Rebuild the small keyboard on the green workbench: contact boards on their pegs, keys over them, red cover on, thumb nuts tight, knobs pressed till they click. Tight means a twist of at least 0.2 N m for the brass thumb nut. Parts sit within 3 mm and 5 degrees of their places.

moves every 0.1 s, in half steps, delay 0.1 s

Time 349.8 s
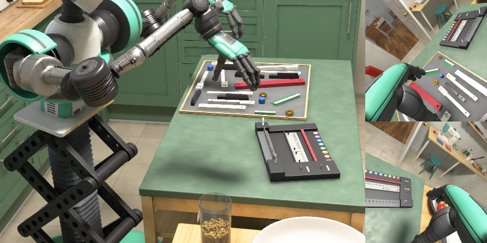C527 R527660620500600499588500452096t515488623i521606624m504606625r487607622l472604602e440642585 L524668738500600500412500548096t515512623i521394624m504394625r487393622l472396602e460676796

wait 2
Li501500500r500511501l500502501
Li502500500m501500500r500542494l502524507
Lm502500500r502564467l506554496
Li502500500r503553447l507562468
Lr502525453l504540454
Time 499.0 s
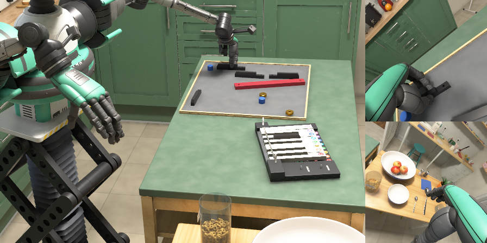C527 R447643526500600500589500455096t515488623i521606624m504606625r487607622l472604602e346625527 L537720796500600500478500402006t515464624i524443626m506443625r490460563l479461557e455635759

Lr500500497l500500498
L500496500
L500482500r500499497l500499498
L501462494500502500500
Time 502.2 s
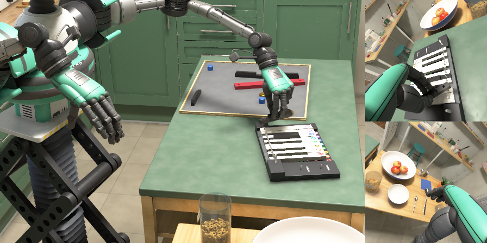C527 R447643526500600500589500455096t515488623i521606624m504606625r487607622l472604602e346625527 L559705657502600498464503593006t514464624i524443625m506443625r490457556l478459551e489636732

L510504429498538500500
L507508442498530498500
L505516466500518498500
L501520484500510500500
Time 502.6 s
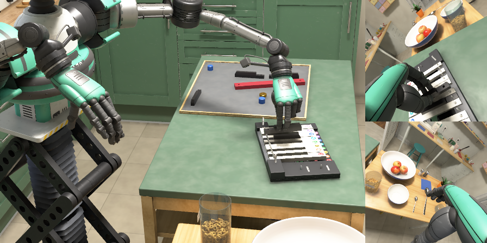C527 R447643526500600500589500455096t515488623i521606624m504606625r487607622l472604602e346625527 L561707640501600497494503600006t514464624i524443625m506443625r490457556l478459551e497641713

L500514496
L500504498
hold
hold
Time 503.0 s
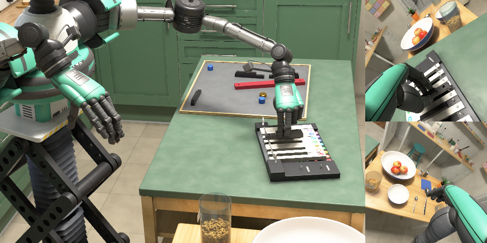C527 R447643526500600500589500455096t515488623i521606624m504606625r487607622l472604602e346625527 L561709639501600497497503600006t514464624i524443625m506443625r490457556l478459551e497642711

L498502502500498496500
L498506502499496492500
L496508502499496490500
L496510500501498492500
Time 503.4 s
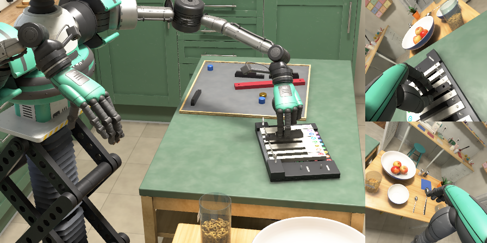C527 R447643526500600500589500455096t515488623i521606624m504606625r487607622l472604602e346625527 L561710639505600496495504600006t514464624i524443625m506443625r490457556l478459551e497642713

L498512500500500496500e500496502
L500514500
L500514500
L500514500500500502500
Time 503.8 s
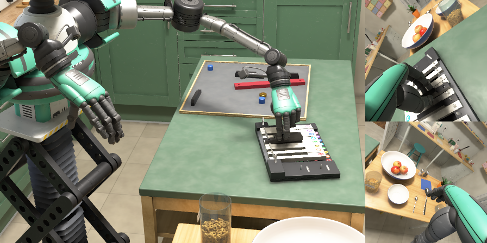C527 R447643526500600500589500455096t515488623i521606624m504606625r487607622l472604602e346625527 L561713639507600497495504600006t514464624i524443625m506443625r490457556l478459551e496642714

L502512500499500506500
L502508500499500508500
L502504500
hold
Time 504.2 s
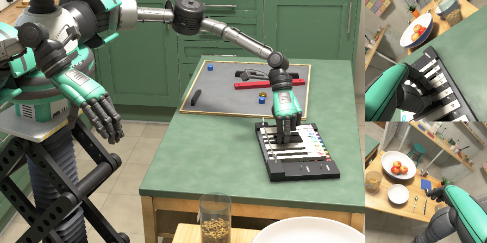C527 R447643526500600500589500455096t515488623i521606624m504606625r487607622l472604602e346625527 L561715639503600496494504600006t514464624i524443625m506443625r490457556l478459551e497644712

hold
hold
Lt501492497i499504498m500504498
Lt501500500i500501500m500501500
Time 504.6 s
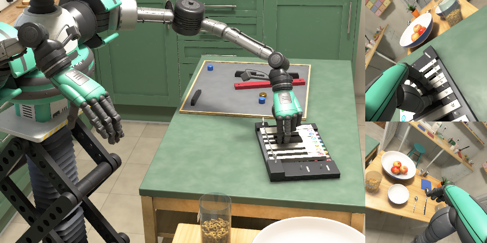C527 R447643526500600500589500455096t515488623i521606624m504606625r487607622l472604602e346625527 L561715639503600496494504600006t514464624i524443625m506443625r490457556l478459551e497644711

Lt500501500i500499500m500499500
Lt500501500i500498500m500498500
Lt500501500i500498500m500497500
Lt500502500i500497500m500497500
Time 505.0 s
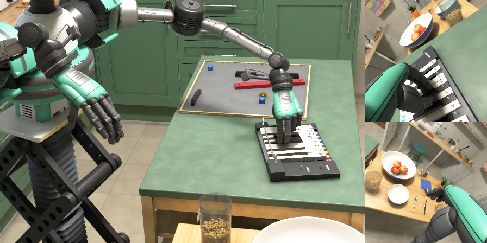C527 R447643526500600500589500455096t515488623i521606624m504606625r487607622l472604602e346625527 L561715639503600496494504600010t514466625i524441625m506441626r490457556l478459551e497644711

Lm500498500
Lr500501502l501502503
hold
hold
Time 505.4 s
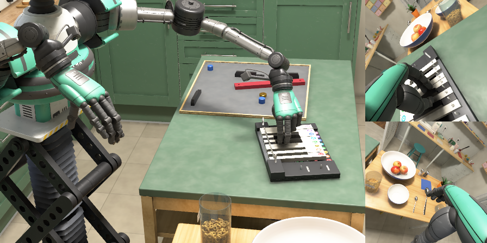C527 R447643526500600500589500455096t515488623i521606624m504606625r487607622l472604602e346625527 L561715639503600496494504600014t514467624i524439626m506439626r490457557l479460552e497644711

Lr500500502l500500502
Lt501501500
Lr500500502
Ll500500501
Lr500501501
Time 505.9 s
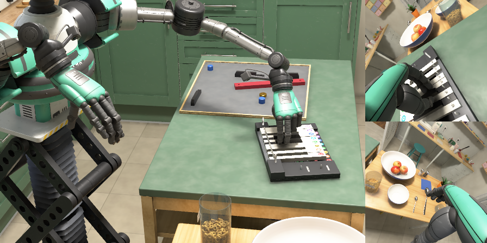C527 R447643526500600500589500455096t515488623i521606624m504606625r487607622l472604602e346625527 L561715639503600496494504600014t515468624i524439626m506439626r490458560l478460555e497644711

Lr500501501
hold
hold
Lt500501500
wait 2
L498486500
L498468502i500499500
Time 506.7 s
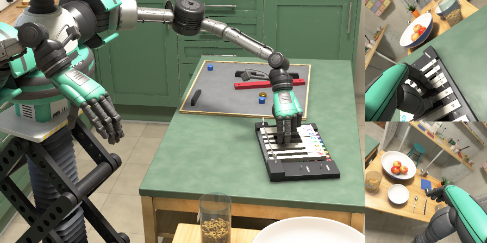C527 R447643526500600500589500455096t515488623i521606624m504606625r487607622l472604602e346625527 L561715639503600496494504600014t515468624i524439626m506439626r490459561l478460555e497644711

L498454522500488500500t500502500i500497500m500498500r500500502l501500502
L497452550500470502500l501501502
L497464580500454502500l501501502
L495482598500444500500r500500502l500500502
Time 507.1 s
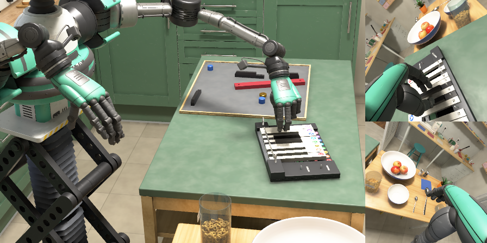C527 R447643526500600500589500455096t515488623i521606624m504606625r487607622l472604602e346625527 L561707646503600497480503598018t515470624i524436626m506437626r490459563l479461557e495639719

L492496606500438500500r500500502l500500502e448470588
L491500604500438502500r500500502
L493498604500438502500
L492502606500436502500r500501501
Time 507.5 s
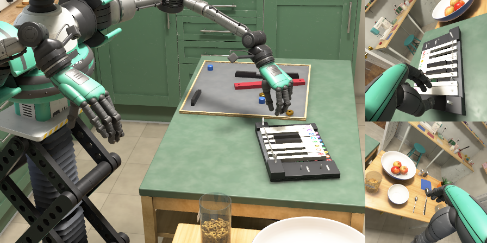C527 R447643526500600500589500455096t515488623i521606624m504606625r487607622l472604602e346624527 L559705668504600499440503580019t515470624i524436626m506437626r490459565l479461559e484633738

L494500606500436502500r500501501
L492500606500436502500
L492498606500436502500
L494498606500438502500
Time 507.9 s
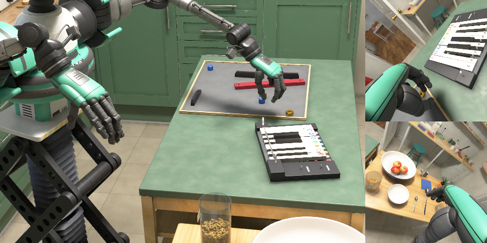C527 R447643526500600500589500455096t515488623i521606624m504606625r487607622l472604602e346624527 L557705693503600500408503538019t515470624i524436626m506437626r490460566l479461559e469633752

L494500606500438502500
L494500606500436502500e464506519
L494500606502436502500e466506517
L494500606502436502500e475506512
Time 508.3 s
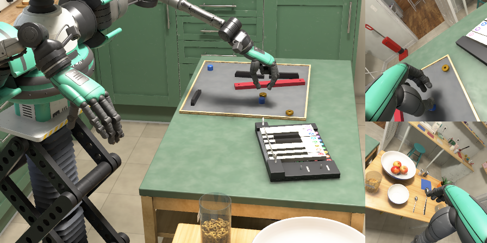C527 R447643526500600500589500455096t515488623i521606624m504606625r487607622l472604602e346625527 L556705716502600501400502493019t515470624i524436626m506437626r490460566l479461559e461634757

L492500606500436502500e479504508
L492500606500436500500
L492500606500436502500
L494500608500436502500
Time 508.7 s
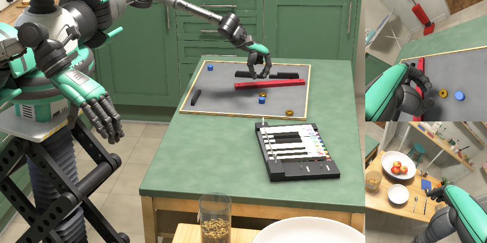C527 R447643526500600500589500455096t515488623i521606624m504606625r487607622l472604602e346625527 L555705736501600501411502454019t515470624i524436626m506437626r490460566l479461559e457635758

L494500606500438502500
L494500606500438500500
L493504600500440500500
L494508592500444500500
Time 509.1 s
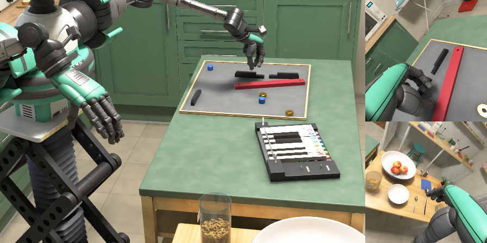C527 R447643526500600500589500455096t515488623i521606624m504606625r487607622l472604602e346625527 L554706758500600500442501419019t515470624i524436626m506437626r490460566l479461559e458634758

L495514576500454502500
L496522562500464502500
L498528540500476500500
L498528520502486500500
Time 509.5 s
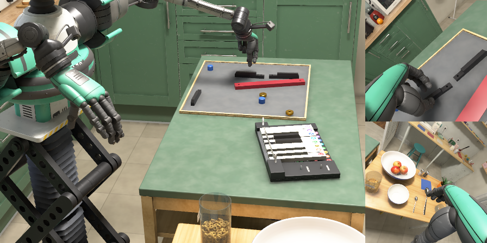C527 R447643526500600500589500455096t515488623i521606624m504606625r487607622l472604602e346625527 L553709774500600500470499405019t515470624i524436626m506437626r490460566l479461559e463634756

L499520508
L500508502
L500502500
hold
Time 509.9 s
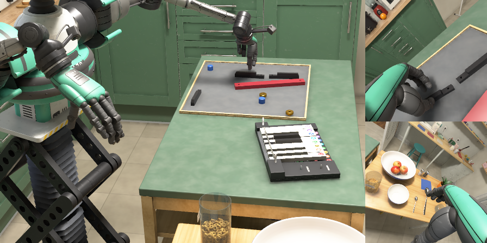C527 R447643526500600500589500455096t515488623i521606624m504606625r487607622l472604602e346625527 L552713775500600500474500404019t515470624i524436626m506437626r490460566l479461559e465635754

hold
L500508500
L500520500
L500526502
L500524500
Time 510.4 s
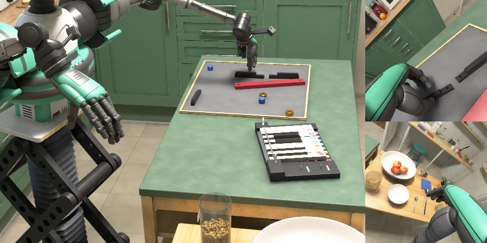C527 R447643526500600500589500455096t515488623i521606624m504606625r487607622l472604602e346625527 L553715775499600500473500404019t515470624i524436626m506437626r490460566l479461559e466635754

L500520500
L500516500
L500508500
hold
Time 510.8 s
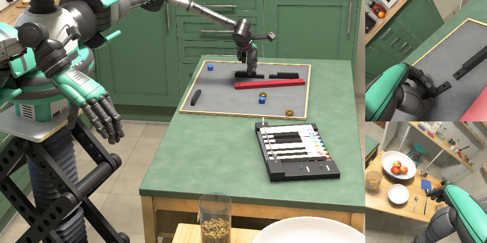C527 R447643526500600500589500455096t515488623i521606624m504606625r487607622l472604602e346625527 L553720776499600500473500404019t515470624i524436626m506437626r490460566l479461559e468635752

Li500501500m500501500
Lt500495500i500506500m500506500
L500500500
Li500506500m500506500
Lt500496500i500506499m500506499
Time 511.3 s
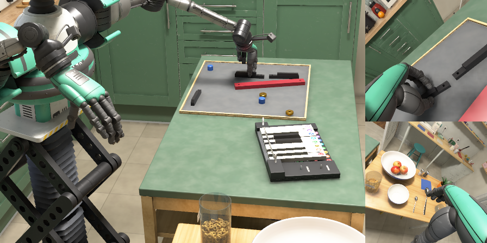C527 R447643526500600500589500455096t515488623i521606624m504606625r487607622l472604602e346625527 L553720776500600500473500404011t515467624i524440626m506441626r490460566l479461559e468636752

Lt500501500i500506499m500501499
Lt500496499i500502499m500503499
Lt501489496i499504498m500504497r500500498l500499498
Lt502481494i498506498m499507497r500500497l501500497
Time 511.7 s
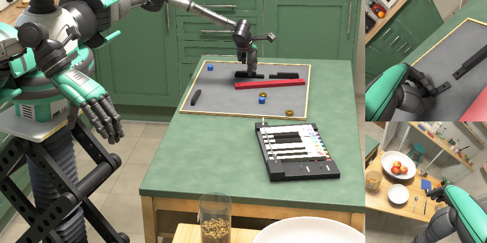C527 R447643526500600500589500455096t515488623i521606624m504606625r487607622l472604602e346625527 L553720776500600500473500404009t515467625i524444626m506443625r490460566l479461559e468636752

Lt502482493i498507497m499508496l501499497
Lt502483494i498508497r500500497l501499497
Lm500509496r500500497
Li498509497l500500498
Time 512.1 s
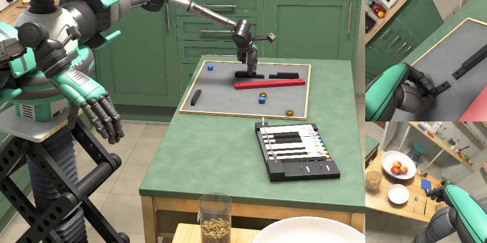C527 R447643526500600500589500455096t515488623i521606624m504606625r487607622l472604602e346625527 L553720775500600500473500404006t515464624i524443625m506443625r490460563l479460556e468636752

Lr500500497l500500498
L500486500
L500468498r500499497l500499498
L500448482500510498500
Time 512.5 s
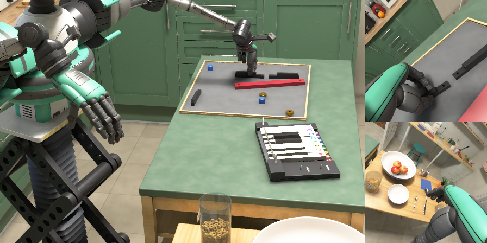C527 R447643526500600500589500455096t515488623i521606624m504606625r487607622l472604602e346625527 L553719775499600500473500404006t515464624i523443626m507443625r490460559l479460553e468635753

L502436456500524500500
L505442428500538500500r499499498l500499499
L507462406500550500500
L508482394500556500500e477504508
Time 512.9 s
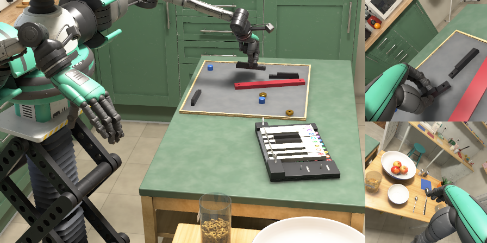C527 R446643526500600500589500455096t515488623i521606624m504606625r487607622l472604602e346625527 L553708767500600501458501409006t515464624i523443626m507443625r490459557l478459552e461634756

L508496388500558500500e488506503
L506500388500558500500e496504502
L506500388500560500500e502500498
L506502390500560500500
